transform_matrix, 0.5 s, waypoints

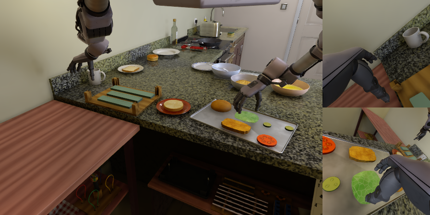R 152 -438 43, 0 1 -100, 38 92 1, 75, tips 15 2 124, 25 92 125, 5 92 125, -15 92 121, -37 91 108. L 734 152 163, 18 14 -97, -87 -45 -22, 96, tips 15 12 123, 26 -105 124, 5 -106 125, -16 -106 122, -40 -102 103. Base. Camera -383 378 530, 75 -47 -47, -53 -85 -1
right matrix: -0.924 0.383 0.000 0.152 0.383 0.924 0.006 -0.438 0.003 0.006 -1.000 0.043; gripper: 0.075; thumb: 0.015 0.002 0.124; index: 0.025 0.092 0.125; middle: 0.005 0.092 0.125; ring: -0.015 0.092 0.121; little: -0.037 0.091 0.108
left matrix: 0.466 -0.866 0.178 0.734 -0.884 -0.447 0.140 0.152 -0.042 -0.223 -0.974 0.163; gripper: 0.096; thumb: 0.015 0.012 0.123; index: 0.026 -0.105 0.124; middle: 0.005 -0.106 0.125; ring: -0.016 -0.106 0.122; little: -0.040 -0.102 0.103
base: 0.000 0.000 0.000

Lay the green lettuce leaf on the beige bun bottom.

right matrix: -0.923 0.385 -0.002 0.152 0.385 0.923 0.008 -0.437 0.005 0.007 -1.000 0.018; gripper: 0.077; thumb: 0.015 0.001 0.124; index: 0.025 0.092 0.126; middle: 0.005 0.093 0.125; little: -0.037 0.092 0.108
left matrix: 0.466 -0.866 0.178 0.734 -0.884 -0.447 0.140 0.152 -0.041 -0.223 -0.974 0.163
